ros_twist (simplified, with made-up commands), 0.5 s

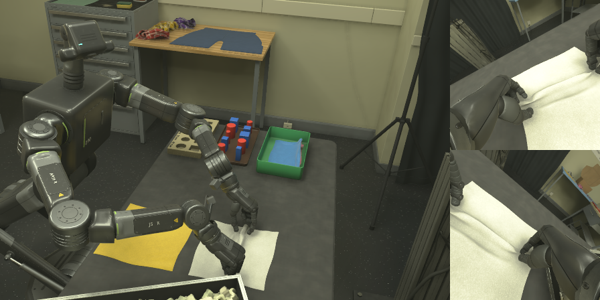R 654 -279 16, -1 1 -100, 100 -1 -1, 0, tips 14 39 125, 16 54 126, 6 45 63, -10 43 56, -22 42 51. L 651 -94 15, -1 -24 -97, -100 1 1, 12, tips 16 -30 125, 16 -71 126, 7 -43 74, -10 -41 66, -21 -39 59. Base. Camera 814 -1135 932, -19 84 -51, 97 24 4

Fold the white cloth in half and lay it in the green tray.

right_twist: {linear: {x: 0.000, y: 0.000, z: 0.000}, angular: {x: 0.00, y: 0.00, z: 0.00}}
right_gripper: {position: 0.000}
right_thumb: {thumb_x: 0.000, thumb_y: 0.000, thumb_z: 0.000}
right_index: {index_x: 0.000, index_y: 0.000, index_z: 0.000}
right_middle: {middle_x: 0.000, middle_y: 0.000, middle_z: 0.000}
right_ring: {ring_x: 0.000, ring_y: 0.000, ring_z: 0.000}
right_little: {little_x: 0.000, little_y: 0.000, little_z: 0.000}
left_twist: {linear: {x: -0.001, y: -0.002, z: -0.003}, angular: {x: 0.00, y: 0.00, z: 0.00}}
left_gripper: {position: 0.000}
left_thumb: {thumb_x: 0.002, thumb_y: -0.024, thumb_z: -0.008}
left_index: {index_x: 0.004, index_y: 0.033, index_z: -0.009}
left_middle: {middle_x: 0.000, middle_y: 0.001, middle_z: -0.009}
left_ring: {ring_x: 0.000, ring_y: 0.000, ring_z: -0.008}
left_little: {little_x: 0.001, little_y: -0.002, little_z: -0.008}
cmd_vel: {linear: {x: 0.000, y: 0.000}, angular: {z: 0.000}}
